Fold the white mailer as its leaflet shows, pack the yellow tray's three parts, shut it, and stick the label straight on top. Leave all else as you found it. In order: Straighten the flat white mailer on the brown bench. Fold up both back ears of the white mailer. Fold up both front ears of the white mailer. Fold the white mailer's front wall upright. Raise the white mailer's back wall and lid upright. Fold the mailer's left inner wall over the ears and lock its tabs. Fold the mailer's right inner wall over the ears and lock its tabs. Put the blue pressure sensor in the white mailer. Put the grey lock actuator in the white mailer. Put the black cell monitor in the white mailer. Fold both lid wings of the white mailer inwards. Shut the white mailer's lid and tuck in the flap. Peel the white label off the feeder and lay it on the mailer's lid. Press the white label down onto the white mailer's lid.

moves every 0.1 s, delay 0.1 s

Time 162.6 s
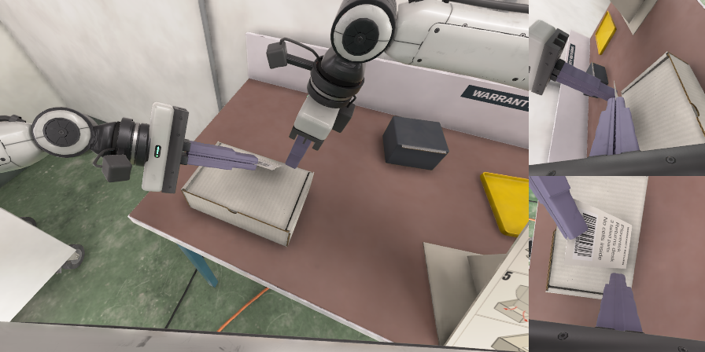C553 R513593328481598508540500592000e595529293 L494585320589542517475577441000e372545268 E503553

R498501501 L495521490
R488507504e488500506 L496520490
R477514507e479502510 L496519492
R471517508 L496518494
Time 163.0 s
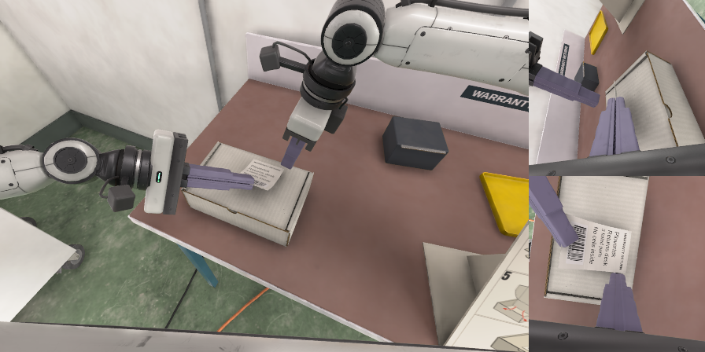C553 R509595330481598508540500592000e593530294 L493593316589542517475577441000e371547266 E503553

R473517508 L497515496
R482517506 L499509498
R492518503 L500503499500500500516
R498512501
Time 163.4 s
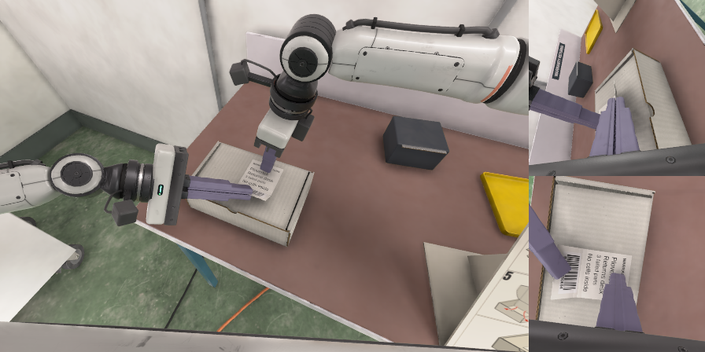C553 R500602332481598508539500592000e583533298 L492598314589542517475577441000e371550264 E503553

hold
hold
hold
hold
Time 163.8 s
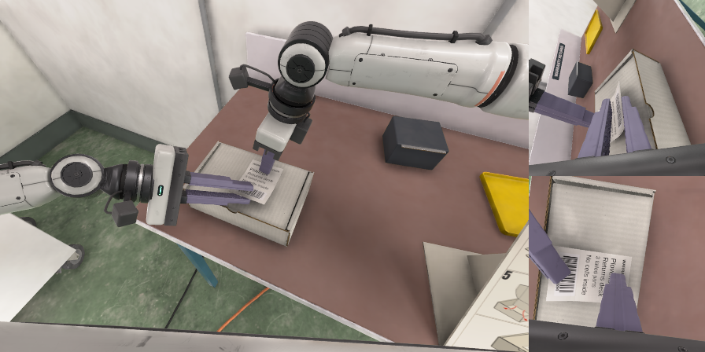C553 R500603333481598509540500592000e582534299 L492598314589542517475577441016e371550264 E503553

L499499500499500501500
L496493494496500502500
L491486488493500503507
L479482494493500503500
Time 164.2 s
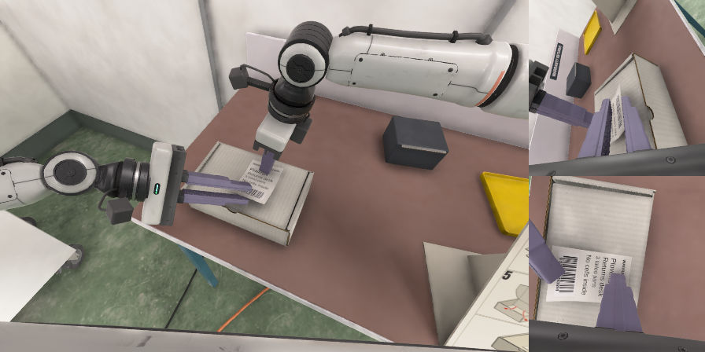C553 R500603333481598509540500592000e582534299 L491596312588545515473574438016e370548264 E503553

R499504500 L466481505494500503515
R498498498 L458482513495501502500
R497492494 L455483518496501501514
R492493482 L455483521496500501500
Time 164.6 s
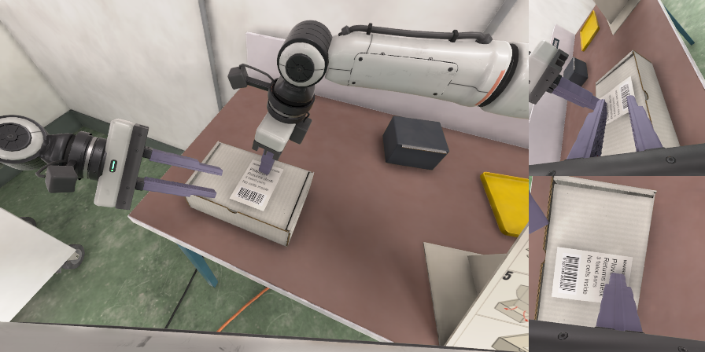C553 R499602332481598508540500592000e582534299 L475588315586549511470567432041e366541255 E503553

R489499472 L456484523495500502515e498491497
R492507480 L456485525494500502500e501492505
R497511494 L459486524494500502500
R499509500 L476492514496500502500
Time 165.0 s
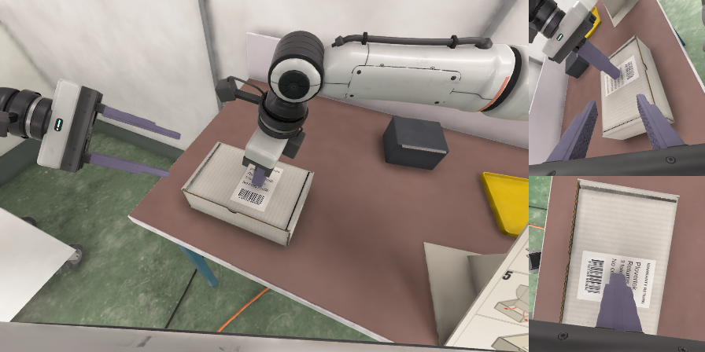C553 R496603324481598509540500592000e581533299 L455581325585552507469561427060e365538253 E503553

R500504500 L493498504
R499498498
R498493494
R492493483e496492501
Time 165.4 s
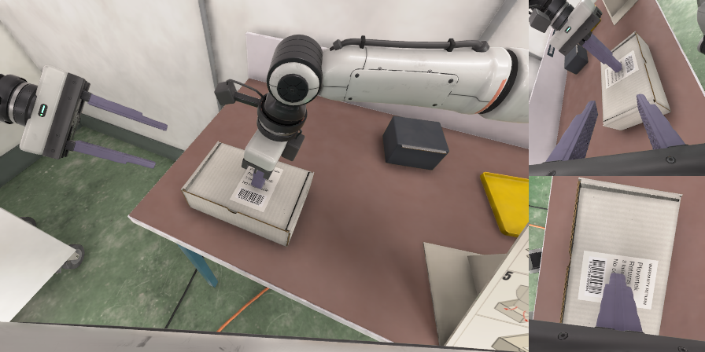C553 R495603323481598508540500592000e581534299 L451579327584554506468559425060e365537254 E503553

R489499473
R492506481
R497510494
R499508500
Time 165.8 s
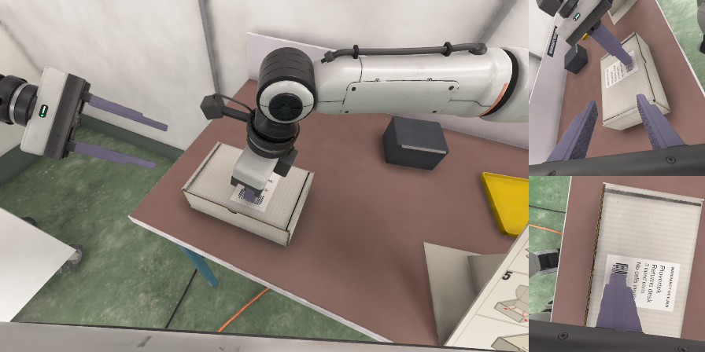C553 R492604315481598509540500592000e579533299 L451580327584554506468559426060e365538254 E503553

R501502499500500500510
R508488496
R518471492499500500529
R529466487
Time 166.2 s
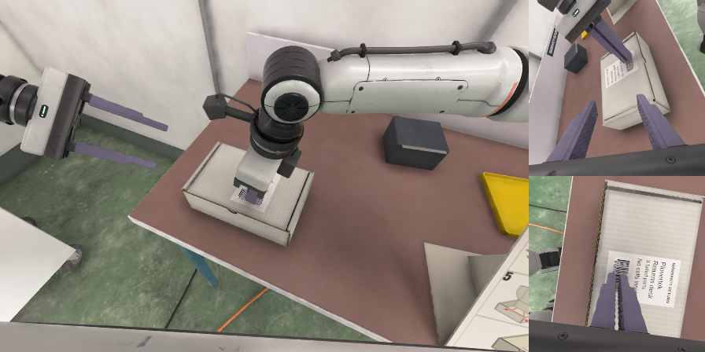C553 R494600313481598509540500592016e581532299 L451580327584554506468559425060e365538254 E503553

R537473481500500499523
R540478480
R541478480499500500521e539489477
R542478480e539488473
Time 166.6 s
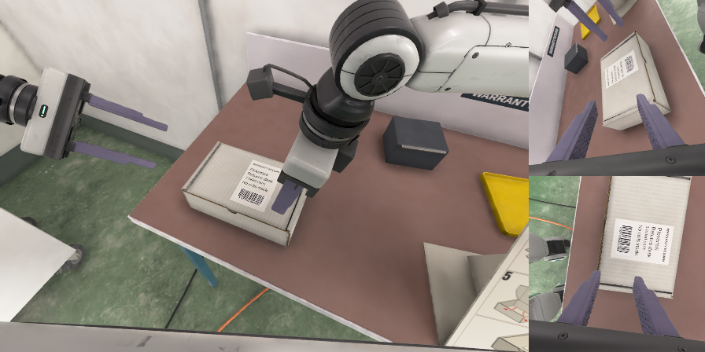C553 R510588306481598509540499592059e596526293 L451580327584553506468559425060e365538254 E503553

R539479481
R524487488
hold
hold
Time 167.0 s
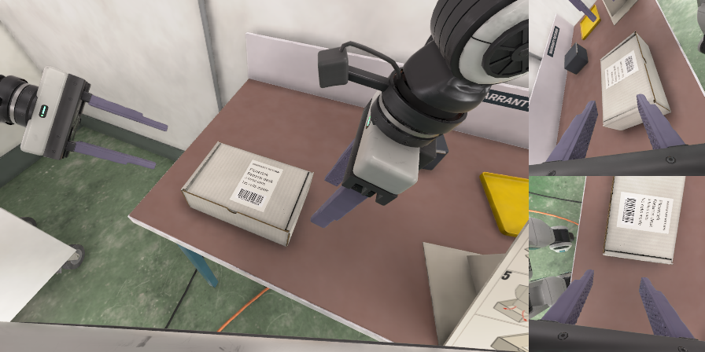C553 R523581299480598509540500592070e610523282 L451579327584554506468559426060e365538254 E503553

hold
hold
hold
R500500500
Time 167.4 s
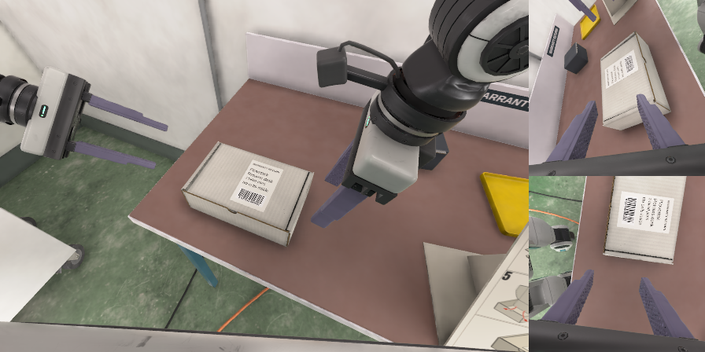C553 R523581300481598508540500592070e610523282 L451580327584554506468559426060e365538254 E503553

hold
hold
hold
hold
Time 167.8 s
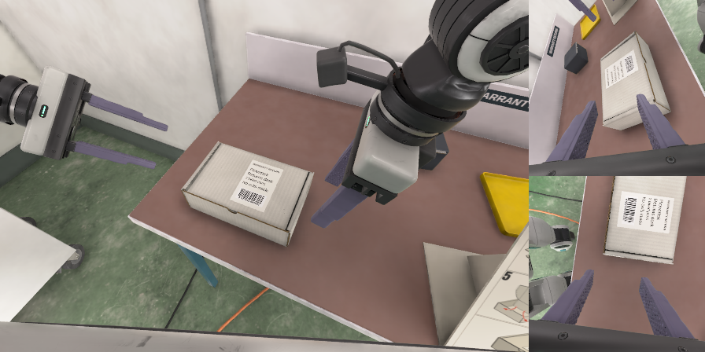C553 R523581299481598508540500592070e610523282 L451580327584554506468559426060e365538254 E503553

hold
hold
hold
hold
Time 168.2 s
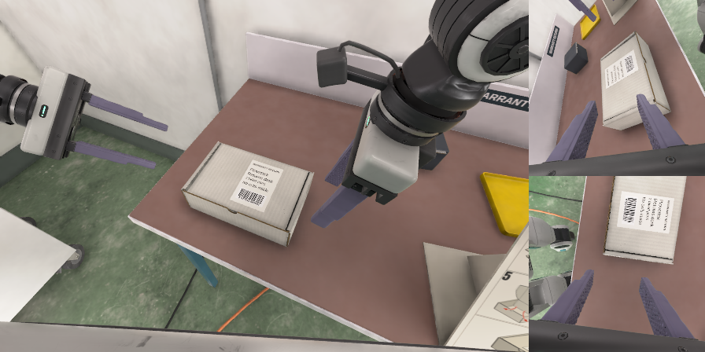C553 R523581299481598508540500592070e610523282 L451580327584554506468559426060e365538254 E503553

done
